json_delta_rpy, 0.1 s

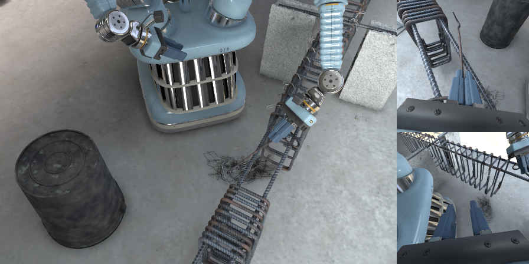R 380 -118 578, -3 81 -59, 100 4 0, 30. L 657 104 423, 20 -74 -64, -98 -20 -8, 5. Camera 1215 -288 1275, -59 16 -79, 27 96 0

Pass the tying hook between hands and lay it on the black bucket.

{"left": {"position": {"x": -0.8, "y": 2.4, "z": 14.9}, "grip": 0.00}}
